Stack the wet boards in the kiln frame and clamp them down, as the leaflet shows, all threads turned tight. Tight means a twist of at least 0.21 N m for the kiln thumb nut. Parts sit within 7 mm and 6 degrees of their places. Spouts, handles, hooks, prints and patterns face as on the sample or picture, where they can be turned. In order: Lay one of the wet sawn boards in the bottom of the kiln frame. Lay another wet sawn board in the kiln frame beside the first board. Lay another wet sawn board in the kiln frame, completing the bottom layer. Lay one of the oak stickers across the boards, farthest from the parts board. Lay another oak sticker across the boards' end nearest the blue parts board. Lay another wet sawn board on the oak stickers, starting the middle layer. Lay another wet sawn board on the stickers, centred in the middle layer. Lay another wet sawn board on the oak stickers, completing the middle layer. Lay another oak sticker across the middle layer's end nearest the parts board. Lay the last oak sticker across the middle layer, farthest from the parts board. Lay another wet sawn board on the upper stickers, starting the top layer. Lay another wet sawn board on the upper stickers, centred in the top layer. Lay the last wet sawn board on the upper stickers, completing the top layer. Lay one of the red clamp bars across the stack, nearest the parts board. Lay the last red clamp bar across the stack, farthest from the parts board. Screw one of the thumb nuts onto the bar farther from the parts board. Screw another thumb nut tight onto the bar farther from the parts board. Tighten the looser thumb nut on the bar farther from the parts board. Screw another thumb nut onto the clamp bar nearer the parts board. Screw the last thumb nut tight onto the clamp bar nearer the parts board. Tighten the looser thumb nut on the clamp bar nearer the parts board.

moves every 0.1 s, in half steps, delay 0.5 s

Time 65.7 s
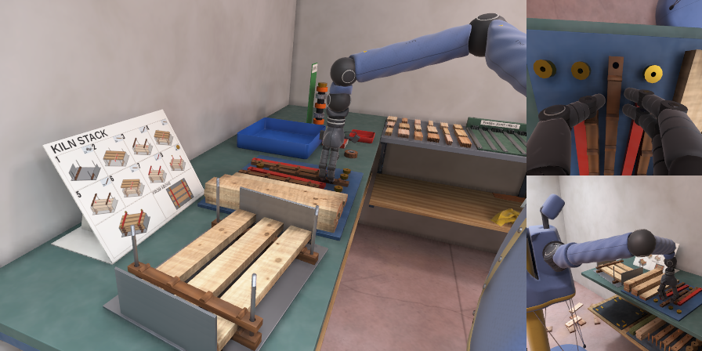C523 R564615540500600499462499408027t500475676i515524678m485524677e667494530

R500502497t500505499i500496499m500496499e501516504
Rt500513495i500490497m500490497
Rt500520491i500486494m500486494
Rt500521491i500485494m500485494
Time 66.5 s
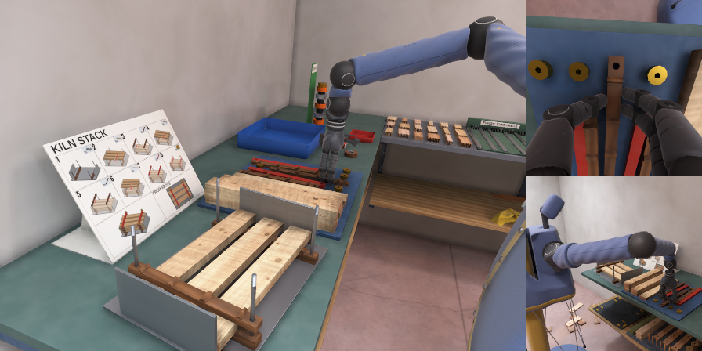C523 R564617540500600500462500408019t500478676i515520678m485520677e667496531

R499474496
R496458493500498500500
R487442482500492500500
R475434471500484500500
R461434454500476500500e468460490
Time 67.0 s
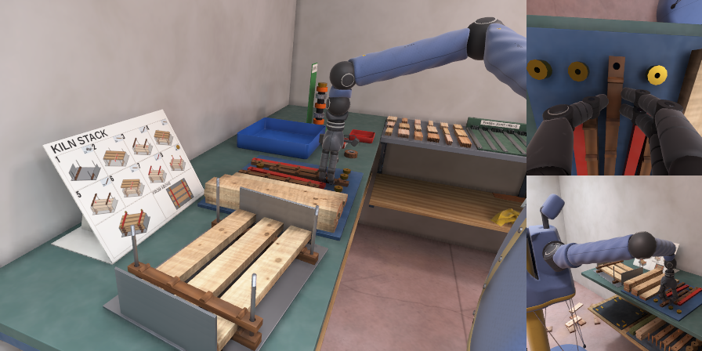C523 R564617540500600500462500408018t500479675i515520677m485520677e667496531

R452440441500470500500
R443444430500466500500
R440448427500462500500
R442448429500462500500e440460486
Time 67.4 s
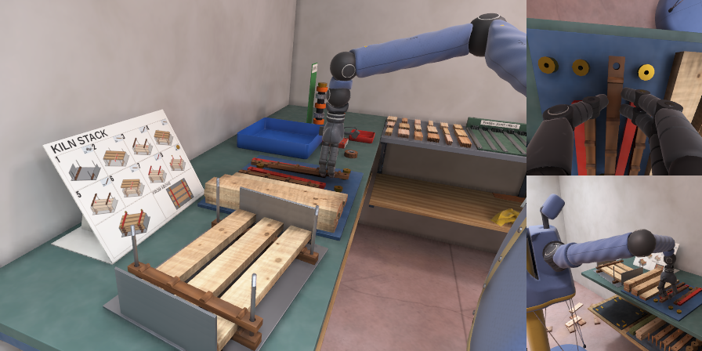C523 R561606537500600499467499405018t500479675i515520677m485520677e666491529

R443450430500462500500e440458483
R448456437500462500500e446466483
R457466447500462500500e454476487
R468476459499460498500e468482490
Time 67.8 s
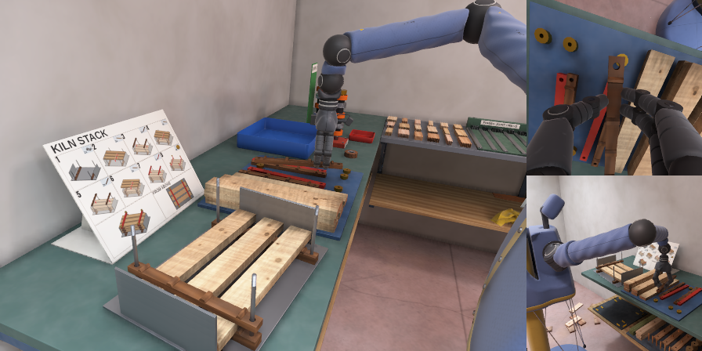C523 R550595523500600500492500400018t500479675i515520677m485520677e655482527

R477484470498460501500e475488492
R483492475498462501500
R486492478500462500500
R487494479500462500500
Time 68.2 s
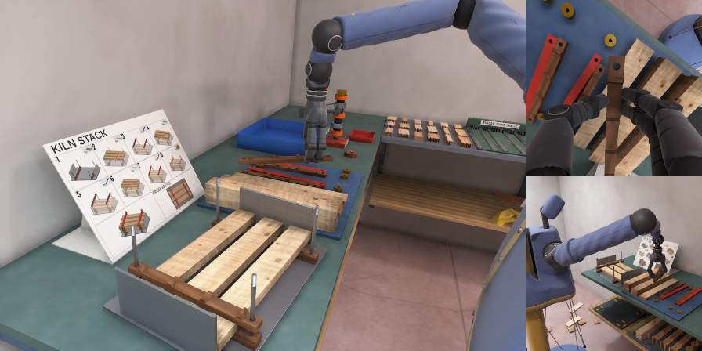C523 R539586510501600501520500402018t500479675i515520677m485520677e643473523

R487494479498462501500
R489494481498462501500e486492493
R489494481500462500500
R487494479500462500500
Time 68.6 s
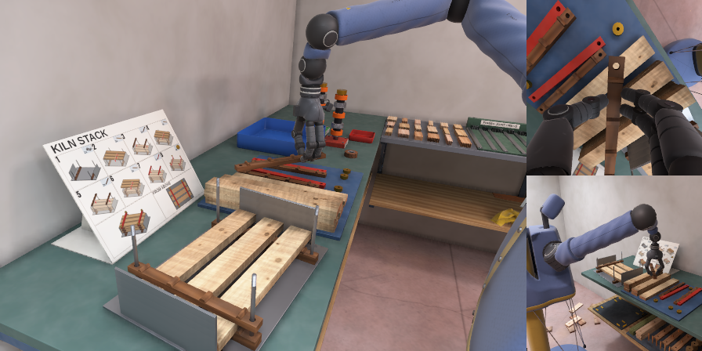C523 R535584505501600500548500412018t500479675i515520677m485520677e638470521

R487496479500462500500
R489494481500462500500
R487494479499462498500
R489494478499462498500e481490490
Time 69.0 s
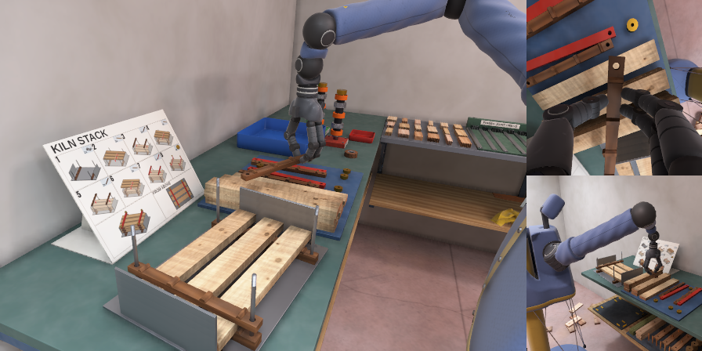C523 R532584501501600500571499430018t500479675i515520677m485520677e635468519

R487494479500462500500e482488489
R487494479500462500500
R487494479500462500500
R489494481497462500500
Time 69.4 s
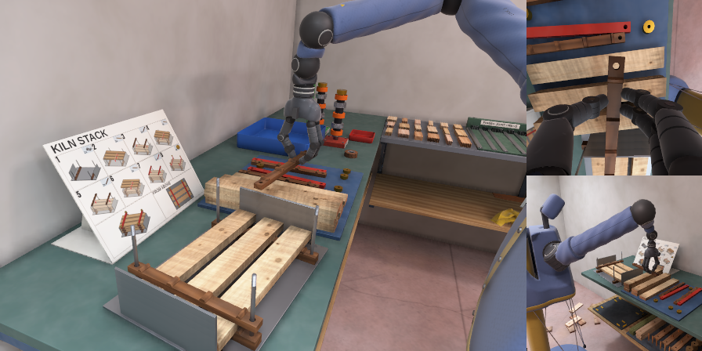C523 R529583497502600501588499453018t500479675i515520677m485520677e631466517

R489494481497462500500
R489494481500462500500
R486494478500462500500e478486487
R483492475499462498500
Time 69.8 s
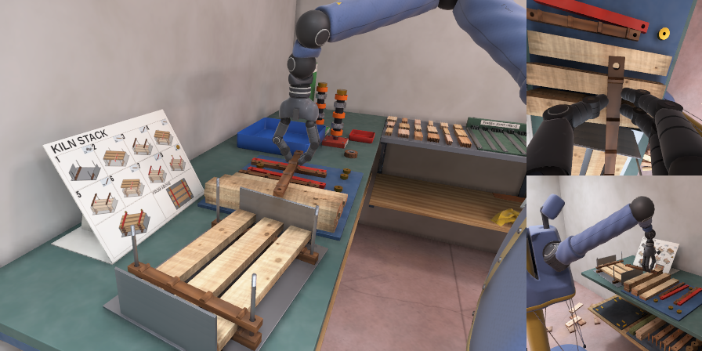C523 R527583493502600501598498480018t500479675i515520677m485520677e627463515

R477492470499462498500
R470492462499462498500
R462492456497462500500
R453490448498462501500
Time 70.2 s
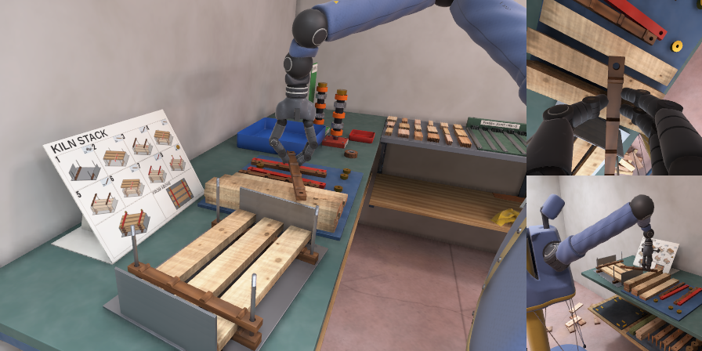C523 R524582490503600501600497508018t500479675i515520677m485520677e623460512

R448490442500462500500e440486467
R446488441499462498500e435484461
R445488439499462498500
R446488441497462500500
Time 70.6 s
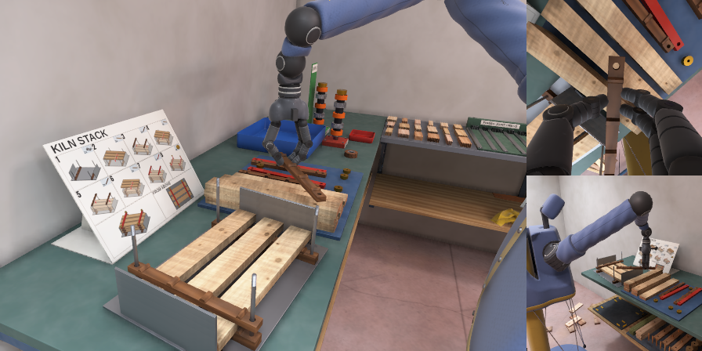C523 R518581482503600501593496537018t500479675i515520677m485520677e615457508

R446488441497462500500
R449488444498462501500
R450490445498464501500e445490458
R460492453499470498500
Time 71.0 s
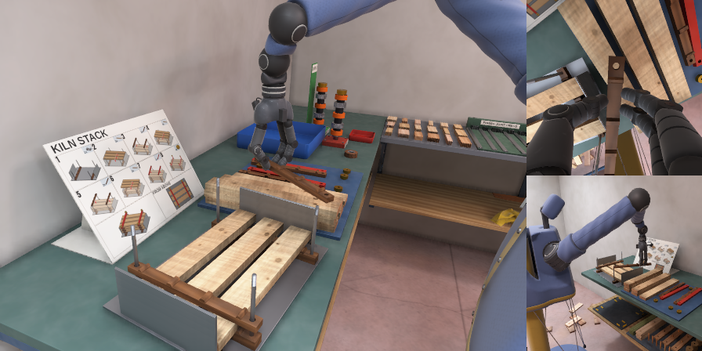C523 R506580470504600502579496562018t500479675i515520677m485520677e601454499

R469492464500478500500
R482494479498488501500
R492496488498494501500
hold
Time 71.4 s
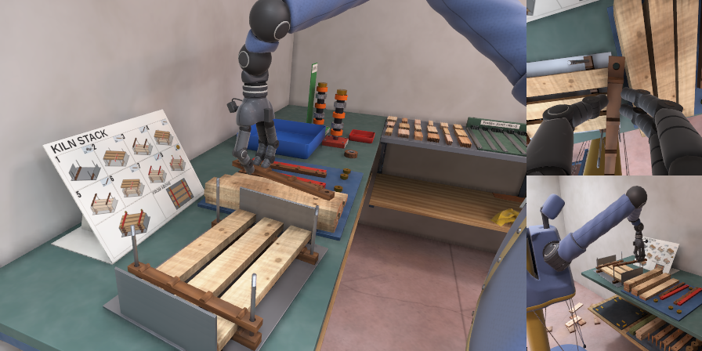C523 R495578458504600502559496581018t500479675i515520677m485520677e590451491

hold
hold
hold
R500496497
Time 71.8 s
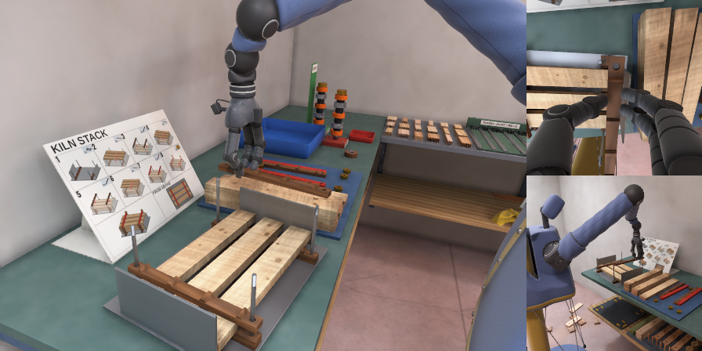C523 R491577453504600502549497587018t500479675i515520677m485520677e585450486

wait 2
R496498493
R494500487
R486506478
R481510472
R483514475
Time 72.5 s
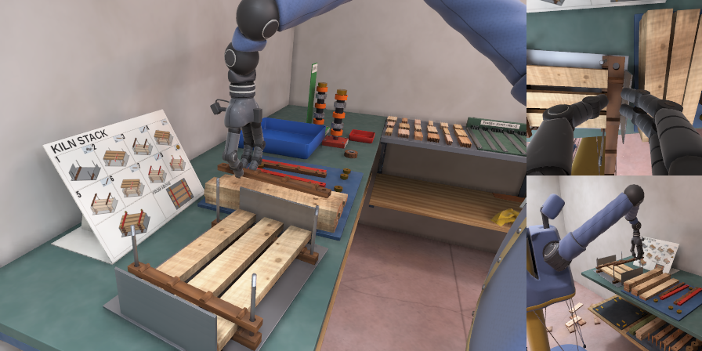C523 R491577453504600501549497587018t500479675i515520677m485520677e585450486

R491516484
R499516493
R500516497
R502512499
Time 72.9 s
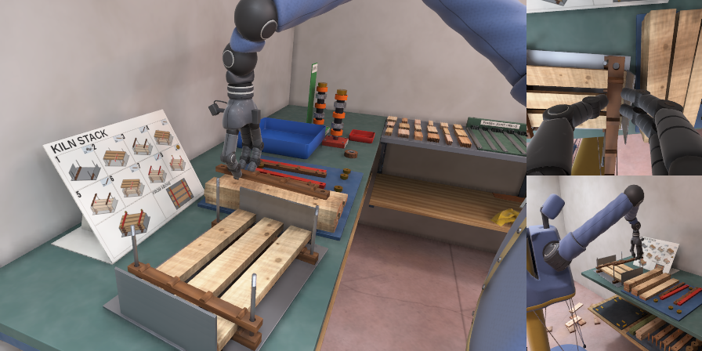C523 R488578450504600501549497587018t500479675i515520677m485520677e581451485

R500506497
Rt500519493m500484494
hold
hold
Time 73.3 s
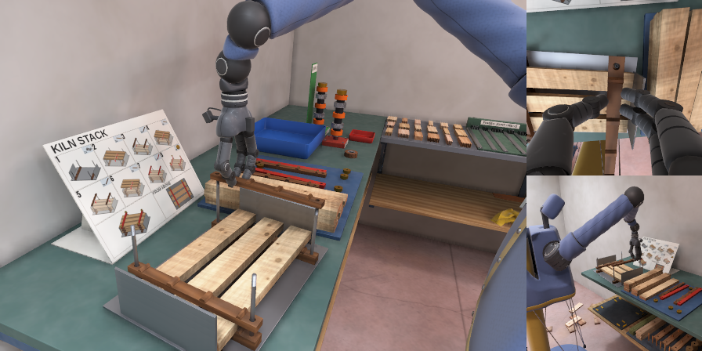C523 R487582448504600502549497587018t500479675i515520677m485520677e579454485

hold
R502502496
R502512496
R500530497
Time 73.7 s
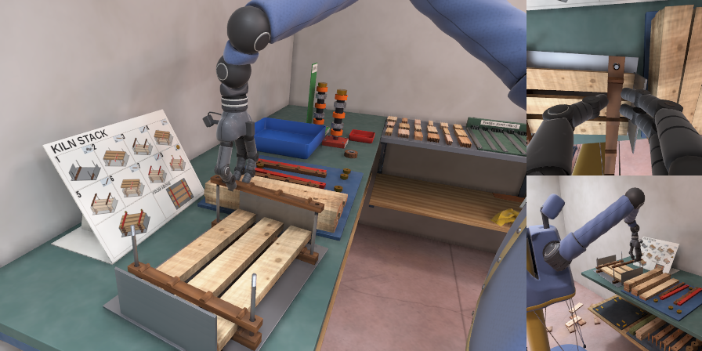C523 R487584448504600501549497587018t500479676i515520677m485520677e578454485

R500546497
R500556497
R500560497e477534507
R500558497e477532504
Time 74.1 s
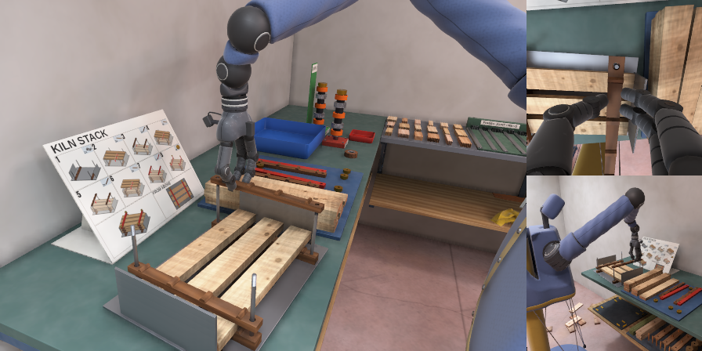C523 R487585448504600501549497587018t500479676i515520677m485520677e578455485

R502554496e480536507
R502540496501500502500e484532509
R500526497t500514495i500488496m500487496
R500514497t500505499i500496499m500496499
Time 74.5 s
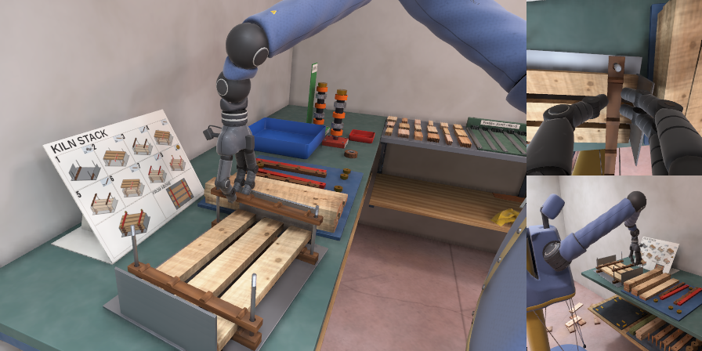C523 R487595448504600501549497587018t500479676i515520677m485520677e574462487

R502506499t500499500i500501500m500501500
Rt500498500i500502500m500502500
R500502497t500498500
R500500497
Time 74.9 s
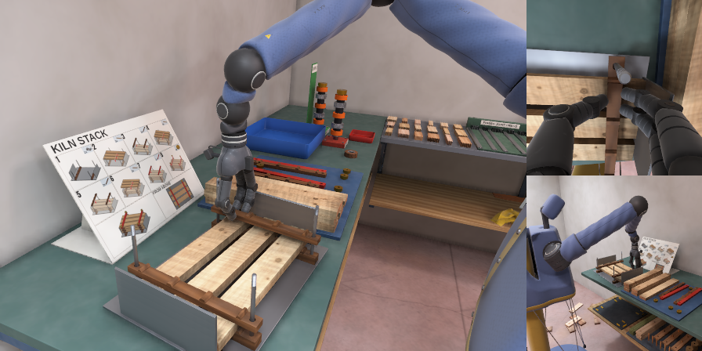C523 R487606448504600502549497587018t500479676i515520677m485520677e571467488

R500498497m500500499
hold
Rt500498500
Rt500498501
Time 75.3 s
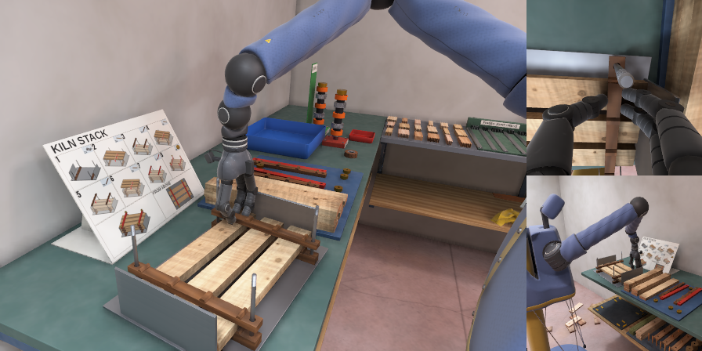C523 R487607448503600502549497587022t500478676i515522678m485522678e571468489

Ri500499499
Rt500498501
R500494497
R500488497
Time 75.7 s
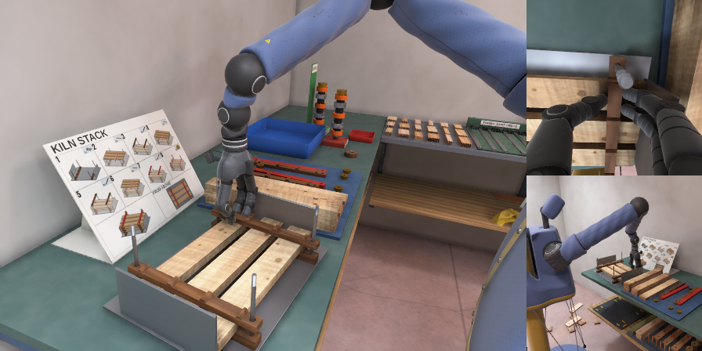C523 R487607448503600502549497587023t500477676i515522677m485523677e571468488

R500474494
R500458494i500501501
R501440492500498500500m500501501
R505428493500496500500i500502501
R512428505500496500500
R521438521500496500500t500499500
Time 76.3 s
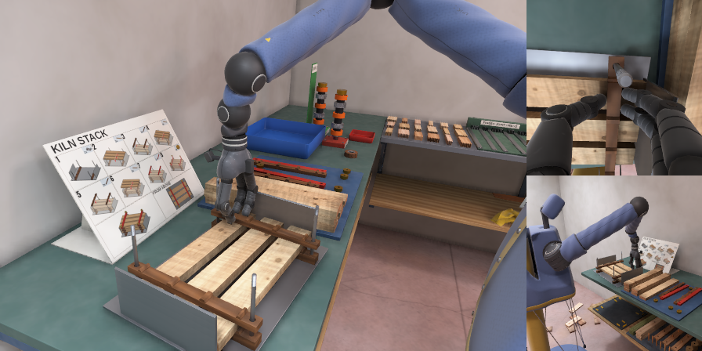C523 R487605448503600502549497587024t500475676i515522677m485523677e571466488

R534452542500494500500e551472517
R542466559498492501500t500495500i500505500m500504500e562478526
R549472569498492501500t500487500i500513500m500513500
R551476572498494501500t500482500i500519500m500519500
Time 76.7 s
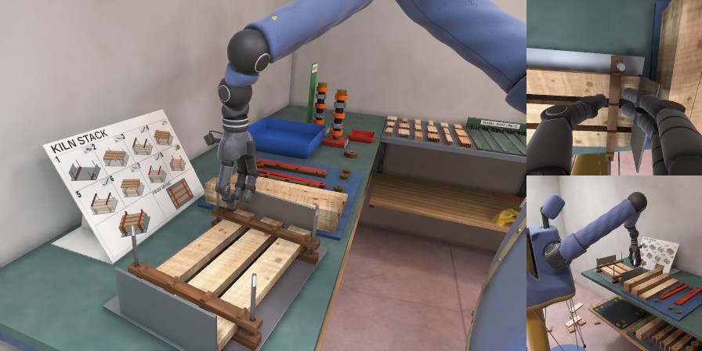C523 R488591447503600502547497588025t500475676i515523678m485524678e577458487

R553478571500494500500
R550480568500494500500e567520550
R541482554500494500500e557528548
R535488544500494500500e543516532
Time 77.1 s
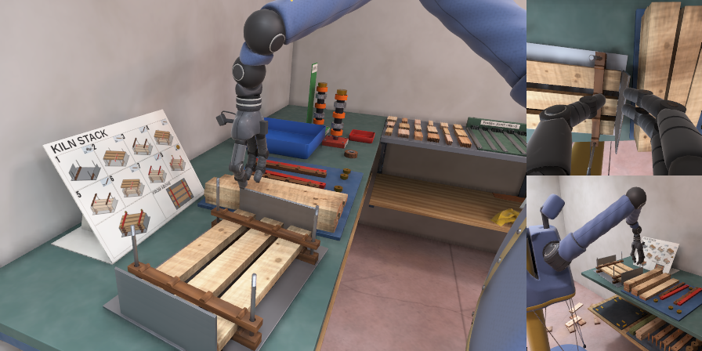C523 R496583460501600501542498591034t500470676i515528678m485527678e591453493

R521492524
R511494509
hold
hold
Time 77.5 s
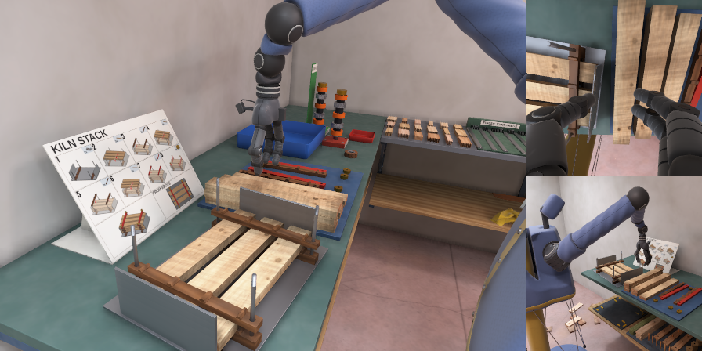C523 R506580474500600500538500592063t500456676i515543678m485543678e606455502

hold
hold
hold
hold
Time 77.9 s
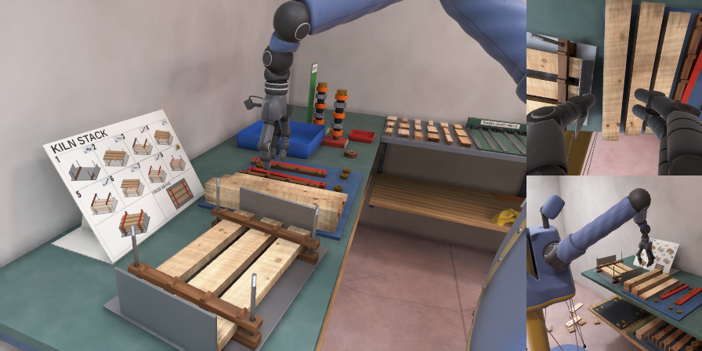C523 R509579478500600500537500593064t500456676i515543678m485543678e610455504

hold
R499506496
R497518497
R496544495
R496566495
R498582494e476566531
R500580494e481580540
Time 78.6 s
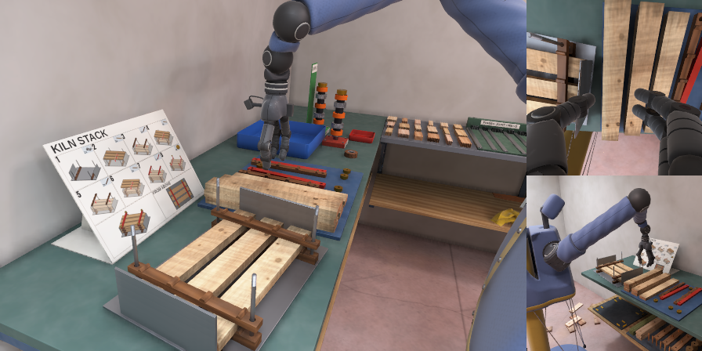C523 R509579478501600500537499593064t500456676i515543678m485543678e609455504

R503566497
R503544497
R502522496
R500506494t500504500i500496500m500496500
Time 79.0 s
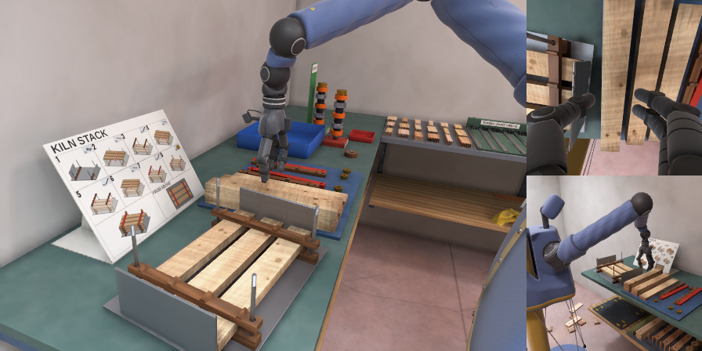C523 R508593478501600500537499593064t500456676i515543678m485543678e605464508

R500500497t500505500i500495500m500495500
R499500498m500495500
Rt500505500i500495500m500495500
Rt500499500i500495500m500495500
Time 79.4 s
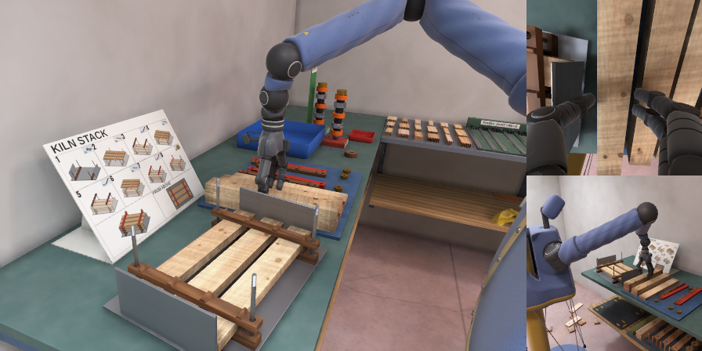C523 R509604478501600500537499593064t500456676i515543678m485543678e602472512

Rt500504500i500498500m500497500
Rt500513497i500492498m500491498
Rt500522495i500486497m500486497
R500494497t500524493i500484496m500483496
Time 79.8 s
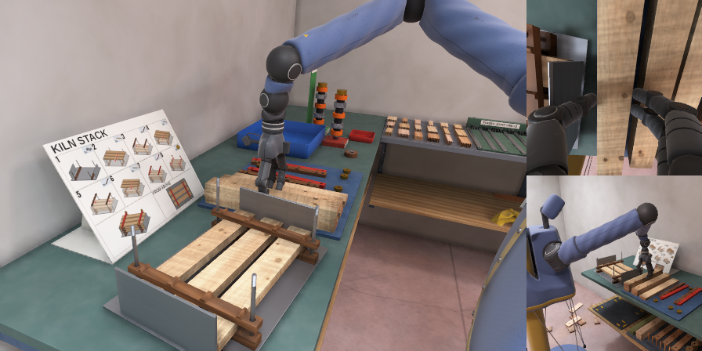C523 R509604478501600500537500593055t500460677i515538678m485538678e602473512

R500488497t500524493i500482496m500482495
R499472493500502500500m500481495
R500454487500506500500
R499434474500512500500
R497424460500518500500
R493420443500526500500e496462477
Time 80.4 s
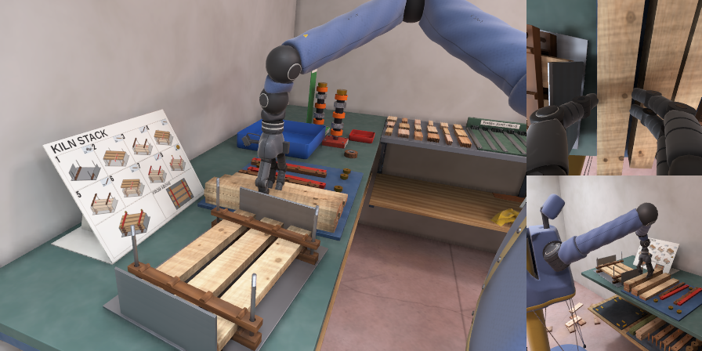C523 R509604478501600500537500593052t500462676i515537678m485537678e602473512

R494422434502532499500e489462472
R491422428502536499500e487466472
R493430427499536498500e485474476
R495446433499536498500e483480480
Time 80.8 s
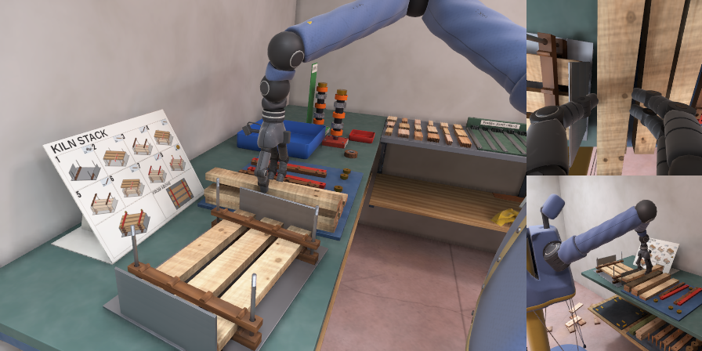C523 R508592473500600500545500589052t500462676i515537678m485537678e604467510

R495462439500538500500e480490483
R496478440500538500500e477498485
R494488441499536498500e475504490
R496494443499536498500e472508492
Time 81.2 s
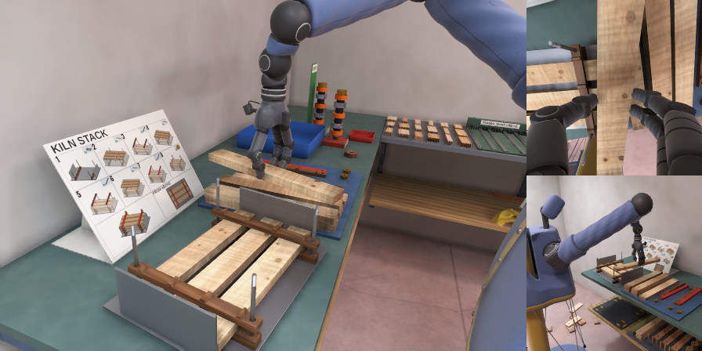C523 R507577459500600501566499575052t500462676i515537678m485537678e602459503

R497498444500536500500e472510492
R498498446500536500500e474508491
R497496444500536500500e472508489
R496496446500538500500e473506487
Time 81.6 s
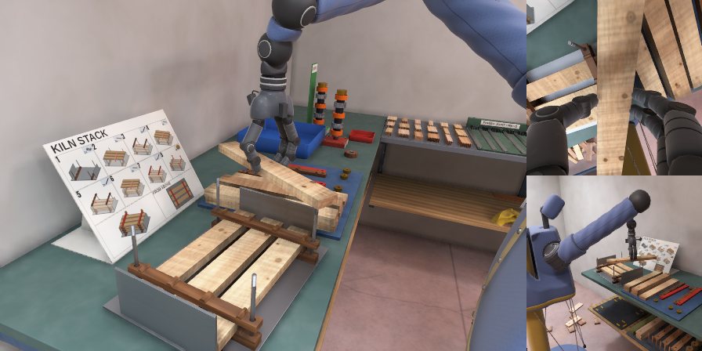C523 R506572447501600500584499554052t500462676i515537678m485537678e597457500

R496496446500538500500e475490477
R497496444499536498500e478476469
R497496442499536498500e477484473
R498498439500536500500e472502479
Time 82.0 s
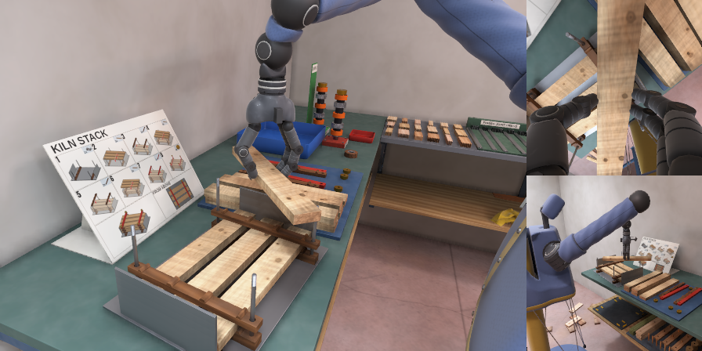C523 R505572435501600500596499529052t500462676i515537678m485537678e591458497

R496502437500536500500e467510483
R498504436500536500500e463512482
R498502433500536500500e463512482
R499504432500536500500e462514480
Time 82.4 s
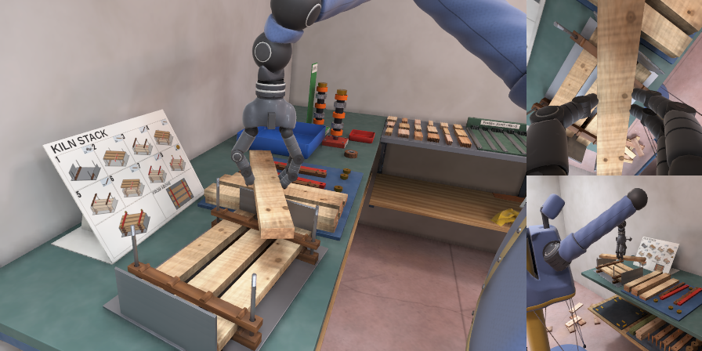C523 R505572424501600500600499502052t500462676i515537678m485537678e585454490

R501504436500534500500e465514480
R500504448500528500500e470512484
R499500459499522498500e478508487
R501498473499514498500
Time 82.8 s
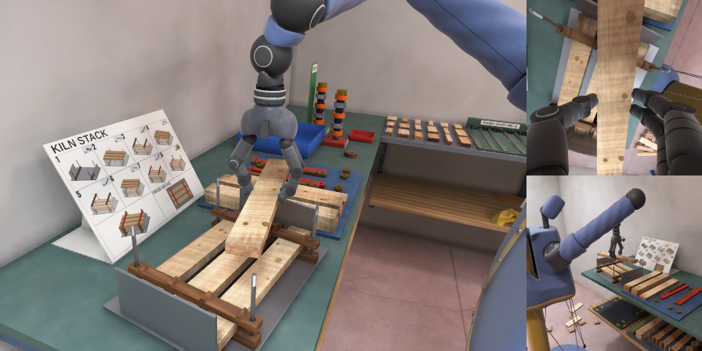C523 R504574411501600500597499474052t500462676i515537678m485537678e577456485

R501498486
hold
R502496496498500501500
hold
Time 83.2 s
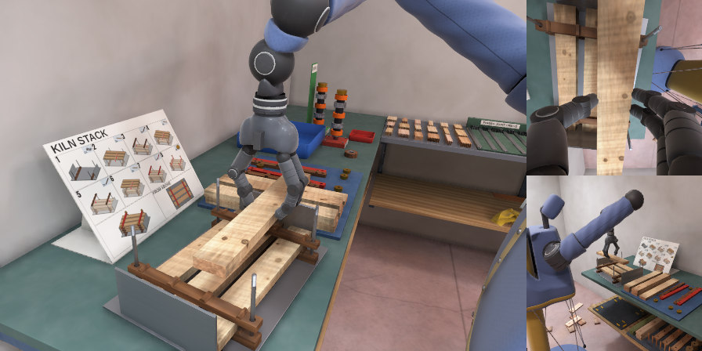C523 R504575399502600500589499454052t500462676i515537678m485537678e570457480

hold
hold
hold
hold
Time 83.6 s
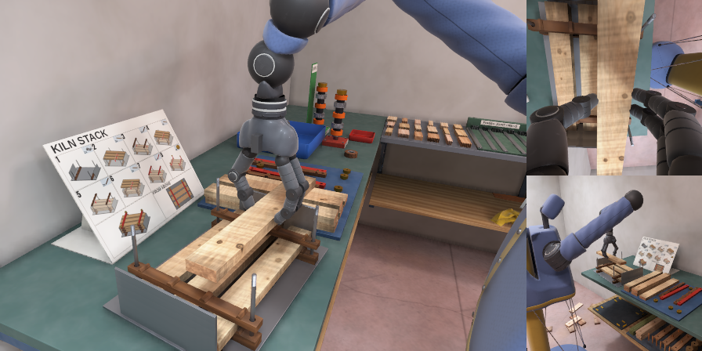C523 R504575398501600499588498452052t500462676i515537678m485537678e570458480

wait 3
R500498497
hold
R500496497
hold
R500496497
R500502497
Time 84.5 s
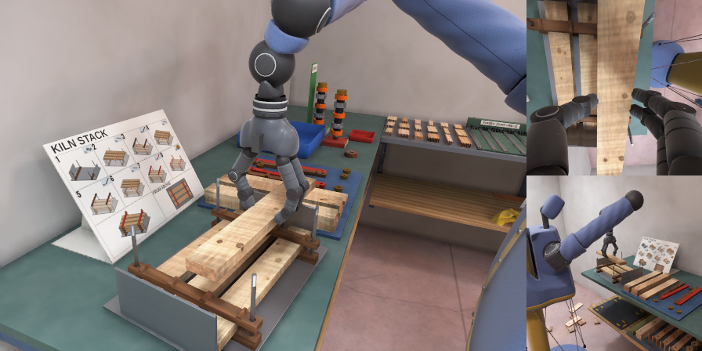C523 R504575398501600499588498452052t500462676i515537678m485537678e570458480

R502510499
R503528497
R504546499
R502562499
R502570499e475546511
R503570497e475546508
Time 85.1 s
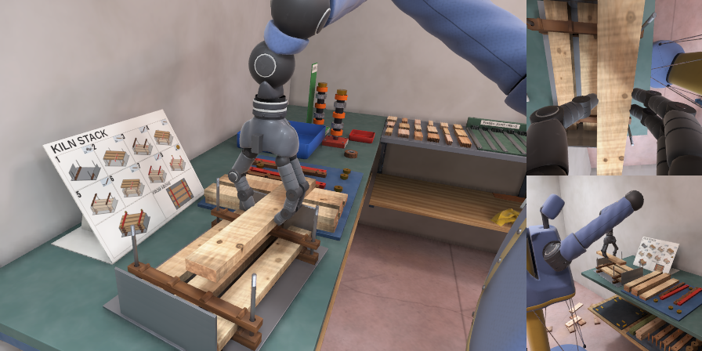C523 R504576398501600499588498452052t500462676i515537678m485537678e569459480

R503564497e478544508
R502546496e484532506
R502532496t500518496i500486497m500486497e490524506
R500516497t500506499i500495499m500495499e494514505
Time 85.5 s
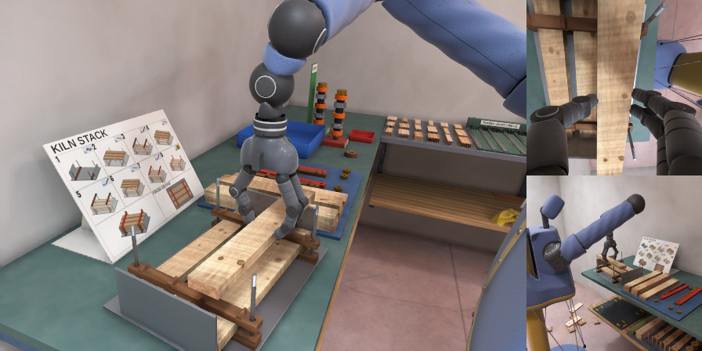C523 R505588398501600499588498452052t500462676i515537678m485537678e564467482

R500506497t500499500i500501500m500501500e498508504
R499500498t500498500i500502500m500502500
Rt500497500i500503500m500503500
R499498498t500497500i500503500m500503500
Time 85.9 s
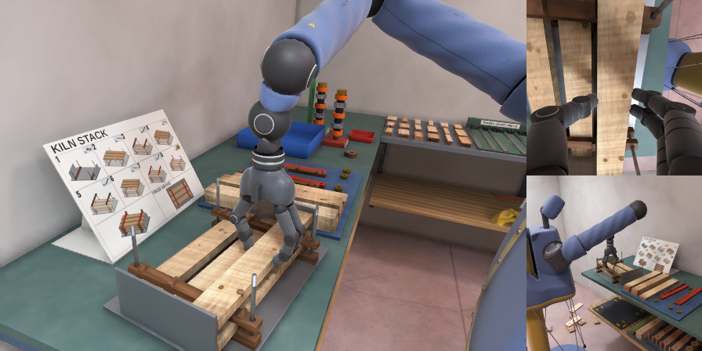C523 R505601398501600499588498452052t500462676i515537678m485537678e560474483

R499498498
R499498498
hold
hold
